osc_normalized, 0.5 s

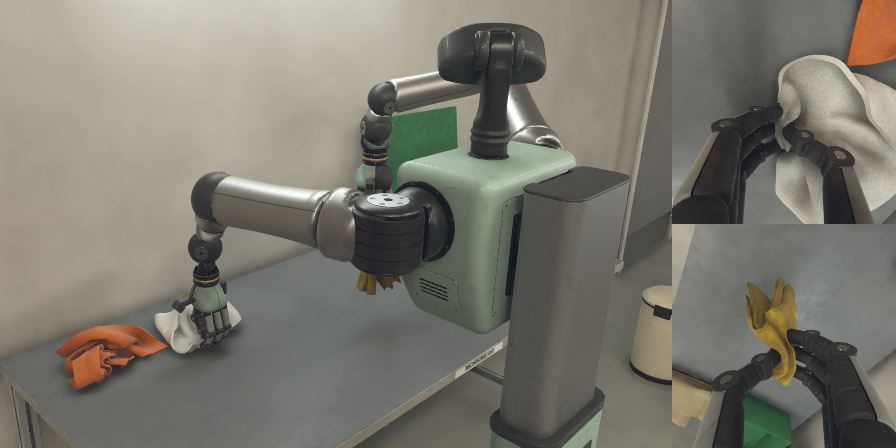R 494 -214 268, -1 0 -100, 78 63 0, 8, tips 0 -11 143, 23 11 145, 0 15 147, -23 9 145. L 660 175 21, 3 0 -100, 100 5 3, 5, tips 0 7 142, 23 -10 145, 0 -16 147, -23 -9 145. Base. Camera -531 963 814, 66 -67 -34, -71 -70 2

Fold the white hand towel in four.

[0.000, 0.001, 0.000, 0.000, 0.000, 0.000, 1.00, 0.000, 0.000, 0.000, 0.000, 0.000, 0.000, 0.000, 0.000, 0.000, 0.000, 0.000, 0.000, -0.041, -0.058, 0.297, 0.001, -0.050, 0.001, 1.00, 0.000, -0.010, -0.001, 0.000, 0.000, 0.000, 0.000, 0.000, 0.000, 0.000, 0.007, -0.001, 0.000, 0.000, 0.000]
